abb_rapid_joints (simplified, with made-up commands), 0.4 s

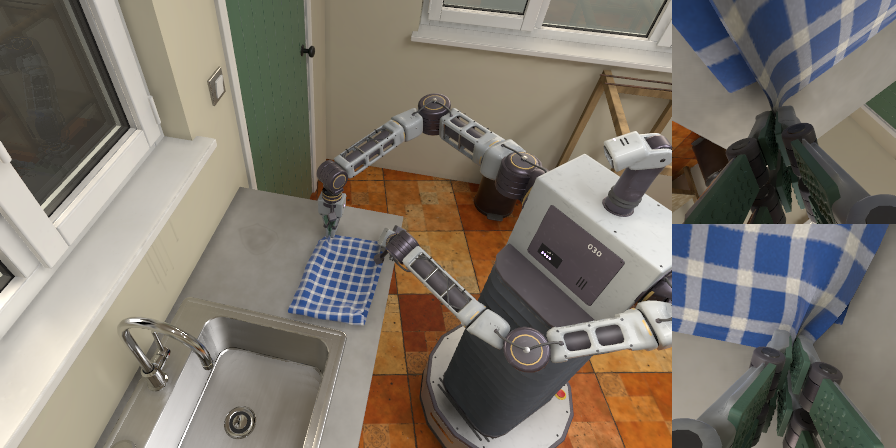R joints 87 93 -97 100 92 -77 -37, 458 -584 929, 4 6 -100, 68 -73 -2, 3. L joints 58 -22 -79 65 82 -58 109, 328 -448 945, -31 -66 -68, 64 -68 37, 2. Torso joints 364. Camera 974 276 2090, -35 -56 -75, -85 52 1
T_ROB_R: MoveAbsJ [86.7,93.4,-96.9,100.0,91.5,-76.9,-37.1], v10, fine, tool0;
T_ROB_R: g_MoveTo 2.6;
T_ROB_L: MoveAbsJ [58.4,-21.6,-78.9,65.2,81.8,-58.1,109.4], v10, fine, tool0;
T_ROB_L: g_MoveTo 1.7;
Set_torso [363.7];

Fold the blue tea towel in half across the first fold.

T_ROB_R: MoveAbsJ [87.8,92.5,-94.4,101.7,90.7,-80.5,-33.4], v80, fine, tool0;
T_ROB_R: g_MoveTo 4.4;
T_ROB_L: MoveAbsJ [60.6,-20.4,-76.7,67.0,83.0,-61.6,110.9], v80, fine, tool0;
T_ROB_L: g_MoveTo 0.0;
